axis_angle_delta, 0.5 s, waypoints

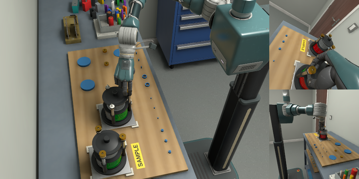R 461 -30 179, 1 0 -100, 35 94 1, 31, tips 15 26 125, 24 72 126, 7 72 126, -10 40 66, -22 39 59. Base. Camera 628 813 1088, -15 -67 -73, -97 22 0

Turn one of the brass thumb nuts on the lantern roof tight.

position: 0.6 2.1 -0.1; rotation: -0.63 -0.18 -0.75 0.3; gripper: 2.8; thumb: 0.0 0.0 0.0; index: 0.0 -0.4 -0.1; middle: 0.0 -0.4 -0.1; ring: 0.0 0.0 -0.1; little: 0.0 0.0 0.0
base: 0.0 0.0 -0.1
